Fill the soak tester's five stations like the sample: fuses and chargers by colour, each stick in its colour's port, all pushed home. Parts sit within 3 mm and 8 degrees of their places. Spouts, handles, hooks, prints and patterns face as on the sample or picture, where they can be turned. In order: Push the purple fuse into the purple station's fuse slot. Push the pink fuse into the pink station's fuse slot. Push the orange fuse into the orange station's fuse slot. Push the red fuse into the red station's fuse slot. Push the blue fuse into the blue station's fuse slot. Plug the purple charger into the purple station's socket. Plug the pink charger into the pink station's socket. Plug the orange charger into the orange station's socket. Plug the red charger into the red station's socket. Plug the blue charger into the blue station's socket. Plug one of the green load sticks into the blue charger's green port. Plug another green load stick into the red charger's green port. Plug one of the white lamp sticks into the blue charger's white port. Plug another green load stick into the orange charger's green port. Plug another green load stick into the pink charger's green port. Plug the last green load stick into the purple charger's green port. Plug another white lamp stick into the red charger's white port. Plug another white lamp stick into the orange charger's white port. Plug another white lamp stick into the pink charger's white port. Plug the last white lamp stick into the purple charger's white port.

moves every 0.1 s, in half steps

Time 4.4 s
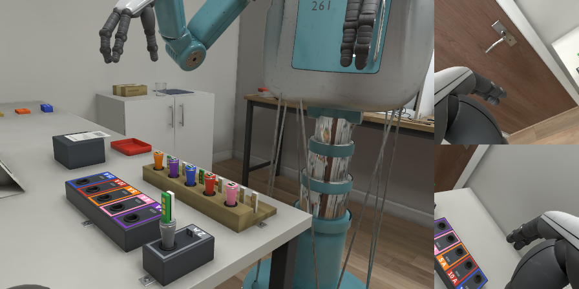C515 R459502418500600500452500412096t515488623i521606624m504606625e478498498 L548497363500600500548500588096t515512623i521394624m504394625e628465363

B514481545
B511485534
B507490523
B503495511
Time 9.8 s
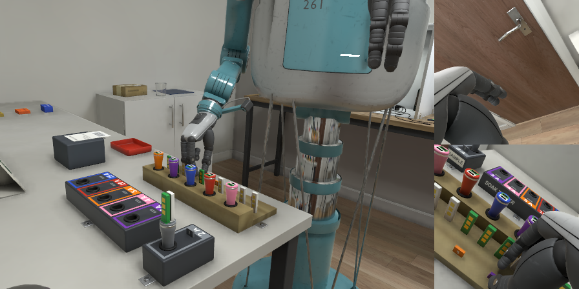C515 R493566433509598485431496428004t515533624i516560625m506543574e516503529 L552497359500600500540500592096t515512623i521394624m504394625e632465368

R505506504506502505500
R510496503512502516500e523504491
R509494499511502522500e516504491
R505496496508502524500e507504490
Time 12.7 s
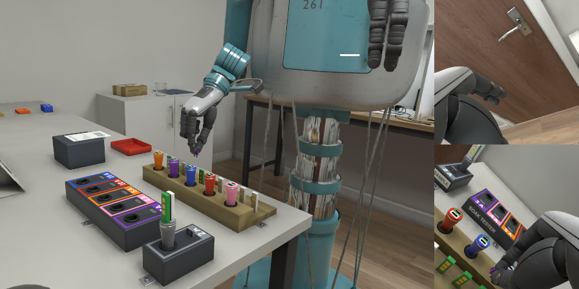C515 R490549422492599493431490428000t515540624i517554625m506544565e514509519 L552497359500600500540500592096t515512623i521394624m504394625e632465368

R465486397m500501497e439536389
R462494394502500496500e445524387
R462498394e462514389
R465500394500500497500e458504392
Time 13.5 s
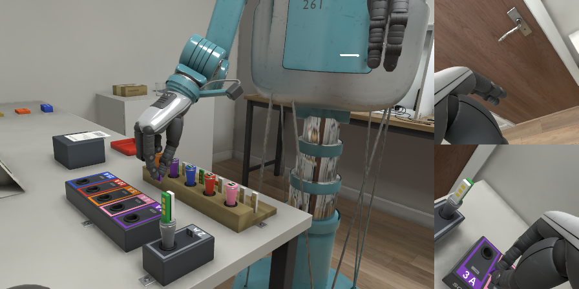C515 R476549382496600496431495427000t515540624i517554625m506545563e496512475 L551497359500600500540500592096t515512623i521394624m504394625e632465368

R490532463e480488470
R491540481e481492487
R495538494
R499530498
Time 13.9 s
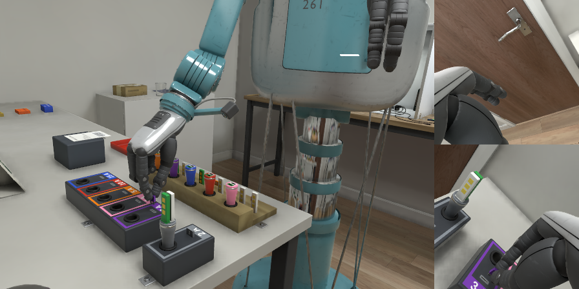C515 R475556378496600496431495427000t515540624i517554625m506545563e494511471 L551497359500600500540500592096t515512623i521394624m504394625e632465368

R503520500
Rt502511497
R500502500
hold
hold
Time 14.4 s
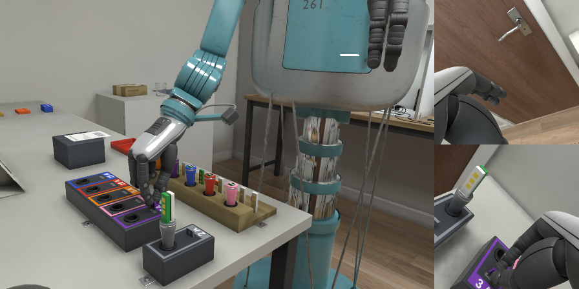C515 R475558378496600496431494427000t515540624i517554625m506545563e494511471 L552497359500600500540500592096t515512623i521394624m504394625e632465368

R498502501499508498500
R497502500496516498500e504500495
R500504500496514498500e494498495
hold
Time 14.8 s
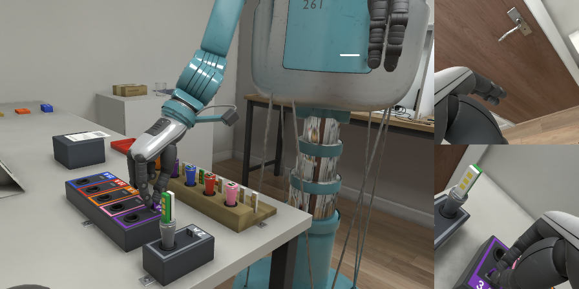C515 R475559378497600494426494433000t515540624i517554625m506545563e494511471 L552497359500600500540500592096t515512623i521394624m504394625e632465368

R500504500
R500506500
R500508500
R501510502
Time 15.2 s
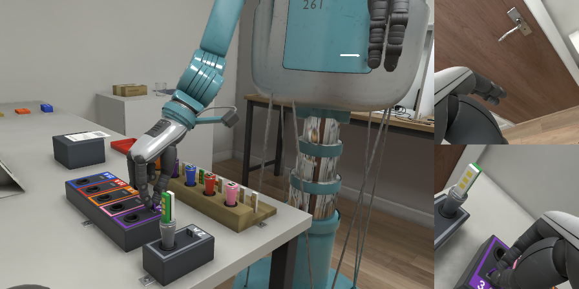C515 R475559378497600494426494433000t515540624i517554625m506545563e494511471 L552497359500600500540500592096t515512623i521394624m504394625e632465368

hold
hold
hold
Rt503519492i503481492m500500501
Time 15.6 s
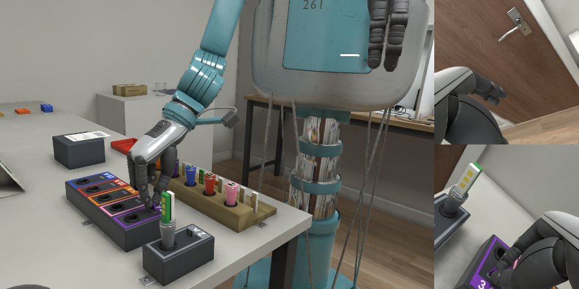C515 R475559378497600494426493433000t515540624i517554625m506545563e494511471 L552497359500600500540500592096t515512623i521394624m504394625e632465368

Rt505530485i506471484
R501510502t505532483i506468481
R502514503
R501518504i507467481m500500499
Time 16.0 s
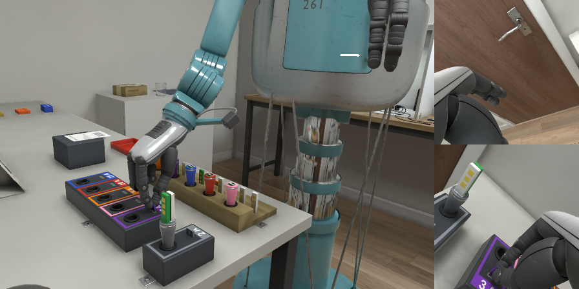C515 R475560378497600493426493433000t515542624i517554625m506545564e494511471 L552497359500600500540500592096t515512623i521394624m504394625e632465368

R502524506t506530484
R504528505i507468481
R504528505
R502528506504500499500t504530484i507467481
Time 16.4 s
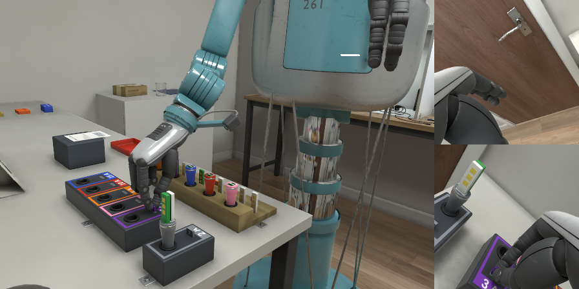C515 R475561378496600493426492434000t515542623i516554625m506545563e495511471 L552497359500600500540500592096t515512623i521394624m504394625e632465368

hold
hold
hold
R501512504t504525488i506473486
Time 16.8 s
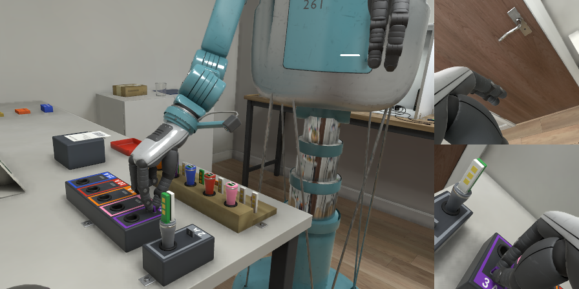C515 R475561378496600493426493434000t515542623i516554625m506545563e495511471 L552497359500600500540500592096t515512623i521394624m504394625e632465368

R500500503t503521491i504477489
R498500501t503518493i504480491
R498500501t502516493i503482492
Rt502515494i503484493
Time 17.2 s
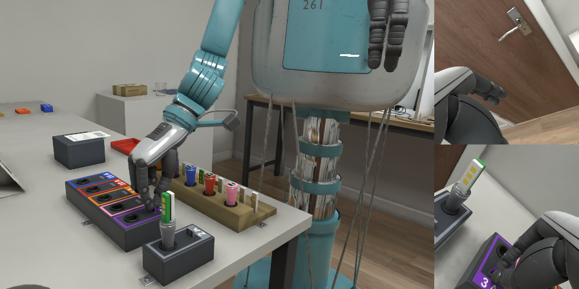C515 R475561378497600495426494433000t515541624i518554626m506545563e494511471 L552497359500600500540500592096t515512623i521394624m504394625e632465368

Rt501514495i501485494
Rt500514495i498487495
Rt500507498i500493498
R500502500t501500500i503499500
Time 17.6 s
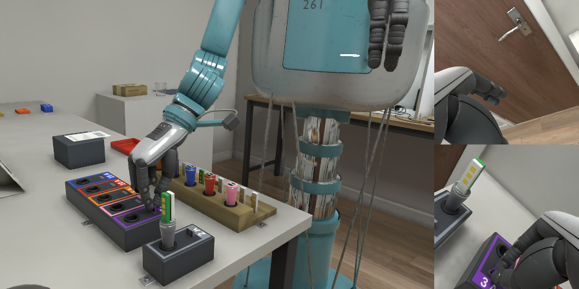C515 R475560378497600495426494433000t515540624i517554626m506545563e494511471 L552497359500600500540500592096t515512623i521394624m504394625e632465368

Rt501499500i503500500
Rt501499500i502501500
Rt500498499i501502499
Rt500498499i501503499
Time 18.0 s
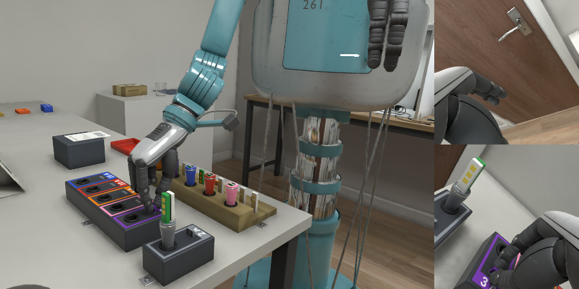C515 R475561378497600495426494433000t516538624i520556626m506545563e494511471 L552497359500600500540500592096t515512623i521394624m504394625e632465368

Rt500497500i501503500
Ri500502500m500500502
R499496498i498501500m500499506e492498499
R499490498t499499500i496501500m500498507
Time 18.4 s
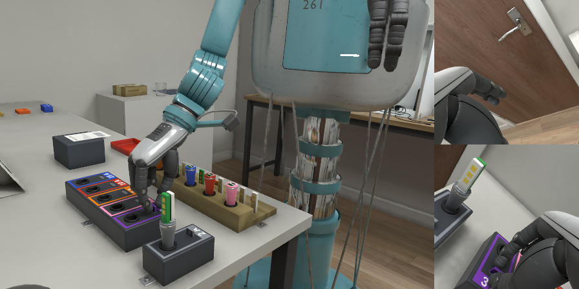C515 R475561378497600495426494433001t516535624i520558625m506545565e494511471 L552497359500600500540500592096t515512623i521394624m504394625e632465368

R500486500m500499507
R498484501m500500505
R498486501i498500500m500500504
hold
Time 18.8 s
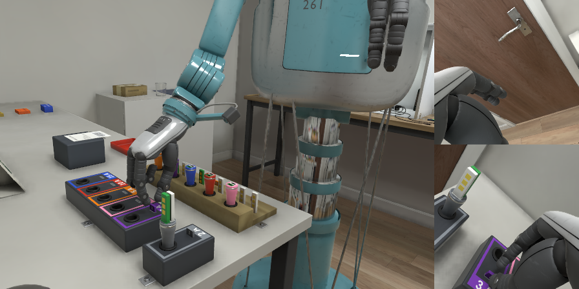C515 R475557378497600495426494433001t515535624i517559626m506543573e493511471 L552497359500600500540500592096t515512623i521394624m504394625e632465368

hold
hold
Rt500504500i501495500
hold
Rt500504500i501494500
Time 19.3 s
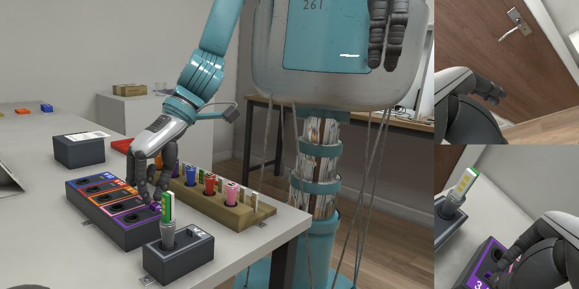C515 R475557378497600495426494433000t515537624i516556626m506543574e493511471 L552497359500600500540500592096t515512623i521394624m504394625e632465368

Rt500504500i500495499
R500504500t500504500
R500508500t500504500i500498500
R501510502t500503499i501496499
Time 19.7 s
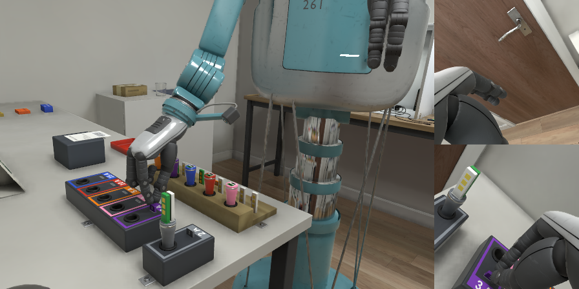C515 R475558378497600495426494433000t515540625i516553626m506543574e493511471 L552497359500600500540500592096t515512623i521394624m504394625e632465368

R504508502t500504498i501494498m500500498
R504510502i501494498m500500497
R503512500t500506498i501493498m500500497
R502516503t500507498i501492498m500500497
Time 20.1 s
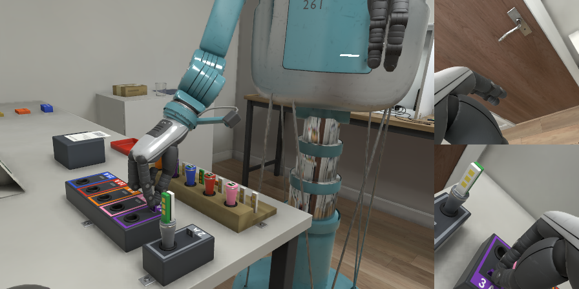C515 R475559378496600494426493433000t515541624i517551625m506543571e494511471 L552497359500600500540500592096t515512623i521394624m504394625e632465368

R502522503m500500497
R502524503t501507498
hold
hold
R502514503t502507498m500501499
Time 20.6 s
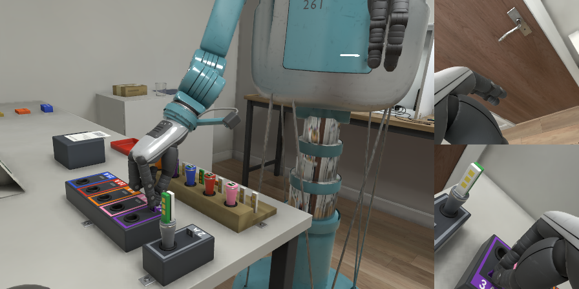C515 R475560378496600493426493433000t514540624i517550625m506543568e494511471 L552497359500600500540500592096t515512623i521394624m504394625e632465368

R501506502t502504499i501498499m500500501
R500502500t501498500i499507501m500500504
R500500500t501494500i498512501m500500506
R500500500t501494500i498511500
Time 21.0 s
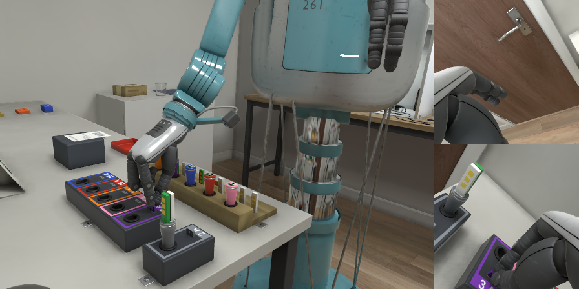C515 R475559378497600495426494433000t514538624i516554626m506543572e494511470 L552497359500600500540500592096t515512623i521394624m504394625e632465368

R499496498i499509499
R499484498i500503499
R500472500
R505454504i500499500
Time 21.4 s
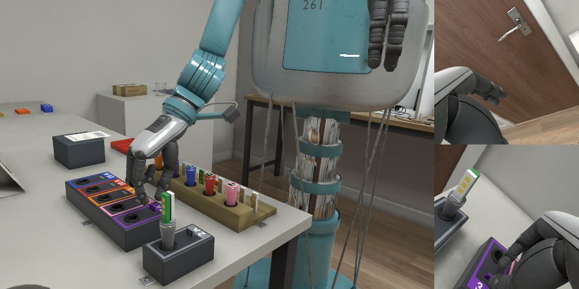C515 R475556378497600495426494433004t515533624i516561625m506544574e493511470 L552497359500600500540500592096t515512623i521394624m504394625e632465368

R514442512
R535450534500498500500
R556466556500498503500e510510547
R569482568500498503500
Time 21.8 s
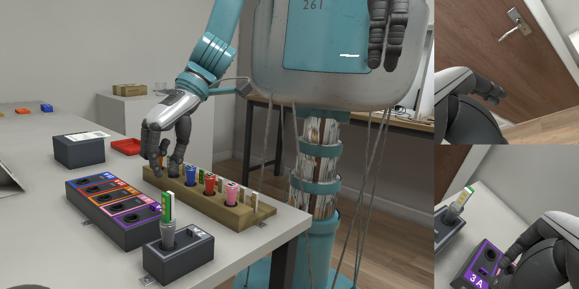C515 R482546384496600494426493433004t515533624i516560625m506544574e494512476 L551497359500600500540500592096t515512623i521394624m504394625e632465368

R576494571501498502500
R578502574501498502500
R578502574
R576508574500498500500
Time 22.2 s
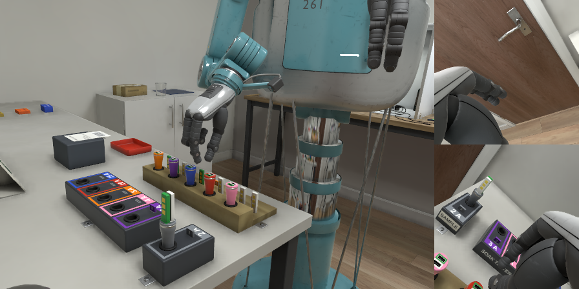C515 R497545400495600494427492432004t515533624i516560625m506544574e501514490 L552497359500600500540500592096t515512623i521394624m504394625e632465368

R572516569501496502500e526498563
R560534558e519496553
R546552543501498502500
R529564526498498501500
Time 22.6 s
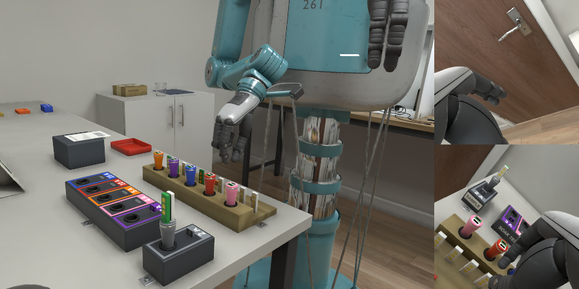C515 R510552412493600494429491430004t515533624i516560625m506544574e506514501 L552497359500600500540500592096t515512623i521394624m504394625e632465368

R516566515498496501500
R506558508
R502548503
R501536502
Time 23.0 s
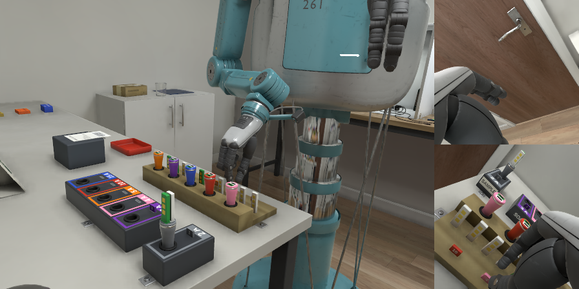C515 R512564414493600493430490429004t515533624i516560625m506544574e507513504 L552497359500600500540500592096t515512623i521394624m504394625e632465368

R500526500
hold
R500504500
hold
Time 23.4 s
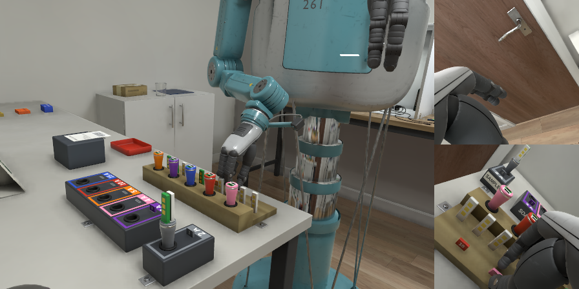C515 R512567414493599493430490429004t515533624i516560625m506544574e508513504 L552497359500600500540500592096t515512623i521394624m504394625e632465368

hold
R500504500
hold
R500506500m499500501
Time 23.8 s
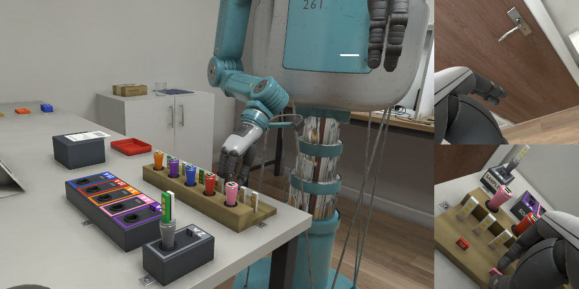C515 R512567414493599493430490429004t515533624i516560625m506544574e508513504 L552497359500600500540500592096t515512623i521394624m504394625e632465368

hold
hold
hold
R504506502
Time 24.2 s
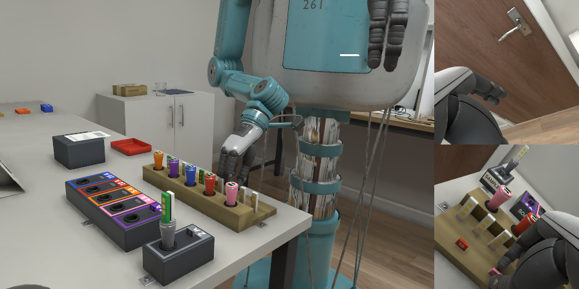C515 R512567414492599492430489429004t515533624i516560625m506544575e508513504 L552497359500600500540500592096t515512623i521394624m504394625e632465368

R504508502m500499499
hold
hold
R503508500
R503510500m501500499
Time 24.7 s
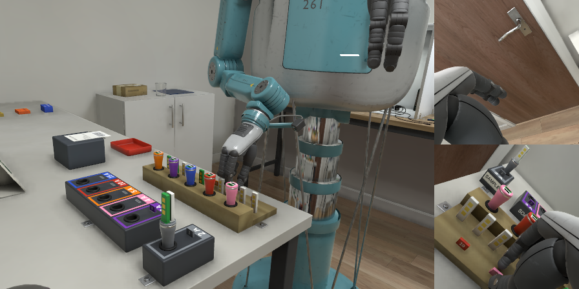C515 R513567414492599492430489430003t515533624i516560625m506543575e508513504 L552497359500600500540500592096t515512623i521394624m504394625e632465368

hold
hold
Rt500501500
Rt500505500i500496500m499500500
hold
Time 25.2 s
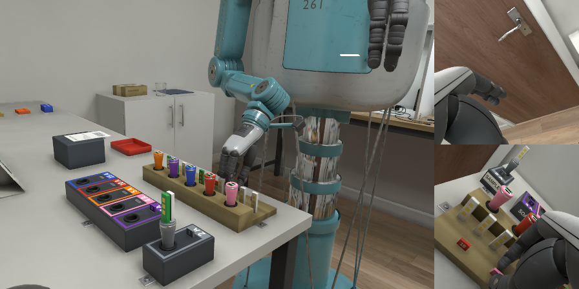C515 R513567414492599492430489429002t515535624i516559625m507544575e508513504 L552497359500600500540500592096t515512623i521394624m504394625e632465368

Rt500505500i500496500
Rt500505500i500496500
Rt500505500i500496500
Rt500501499i500499499
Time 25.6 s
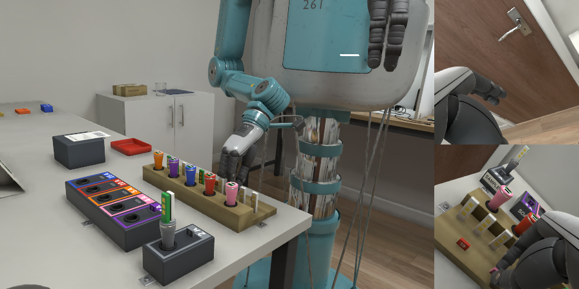C515 R513567414492599492430489430000t515539625i516556626m506544575e508513504 L552497359500600500540500592096t515512623i521394624m504394625e632465368

Rt501505498i501495498m500500498
Rt501509496i502491496m500500497
Rt501512496i502489496
Rt501511496m500500497
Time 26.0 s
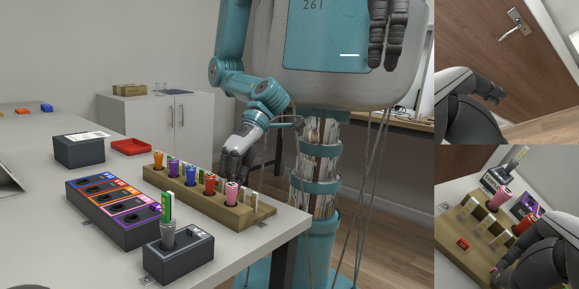C515 R513567414492599492430489430000t515540624i517555625m506544573e508513504 L552497359500600500540500592096t515512623i521394624m504394625e632465368

R501500502m500500497
R501488502m500500497e492500499
R499464498m500500497e490500497
R495440496e492500496
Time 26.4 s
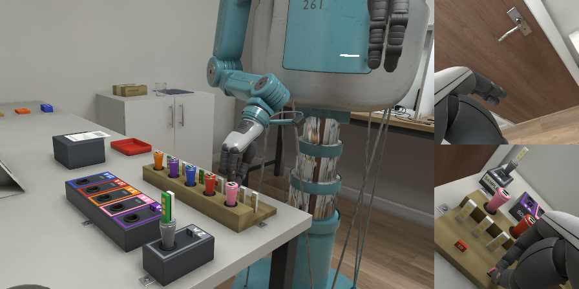C515 R513564414493599493430490429000t515541624i517555625m506544570e507514504 L552497359500600500540500592096t515512623i521394624m504394625e632465368

R479428488m500500497e487500489
R461424477e478500476
R437438461502500499500m500500497e466500463
R420462452e455498456
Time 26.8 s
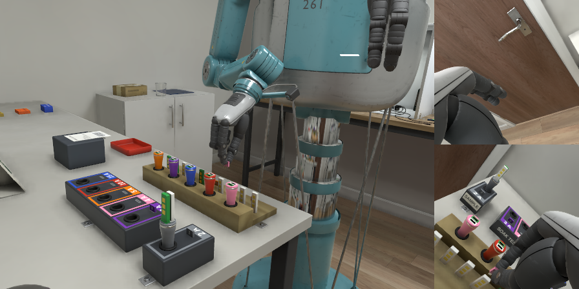C515 R505550409493600493430491429000t515541624i517555625m506544566e502513500 L552497359500600500540500592096t515512623i521394624m504394625e632465368

R410484447502498499500m500500497
R408496445502498499500
R407498444502500499500
R408500445502500499500
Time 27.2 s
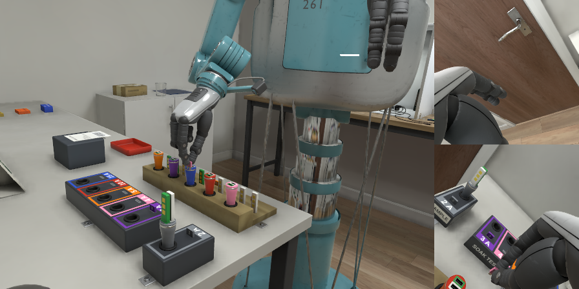C515 R486547398494600495431492428000t515541624i517555625m506545564e493512490 L552497359500600500540500592096t515512623i521394624m504394625e632465368

R414500449502500499500
R423502455500500497500
R440512465500500497500
R457526475
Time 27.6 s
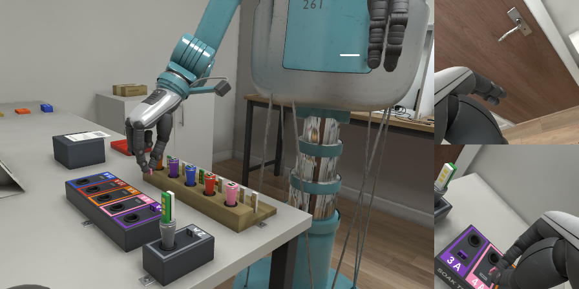C515 R470548388496600496430495428000t515541624i517555625m506545564e486509481 L551497359500600500540500592096t515512623i521394624m504394625e632465368

R474536484
R487540492
R496536498
R500528500
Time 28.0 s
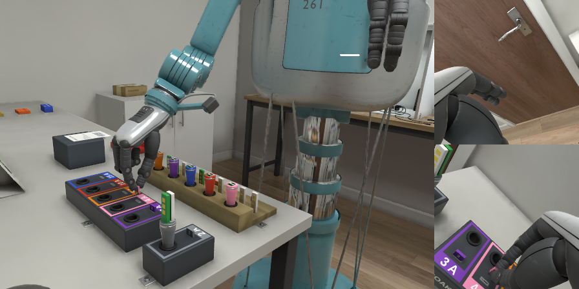C515 R466556386496600496430495428000t515541624i517555625m506545564e486509479 L552497359500600500540500592096t515512623i521394624m504394625e632465368

R501516502
hold
hold
R500500500
Re492496499
